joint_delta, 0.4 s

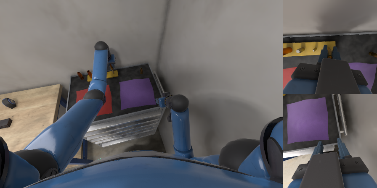R joints -11 -7 145 0 -103 0, 433 -144 1069, 56 11 -82, 19 -98 0, 49. L joints -1 49 60 0 -88 0, 768 200 1054, 35 -1 -94, -2 -100 1, 19. Torso joints 744. Base. Camera 100 -3 1657, 54 -3 -84, -5 -100 0

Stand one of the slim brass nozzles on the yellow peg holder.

R499500500499500500500 L502492489501519499482 B500500500
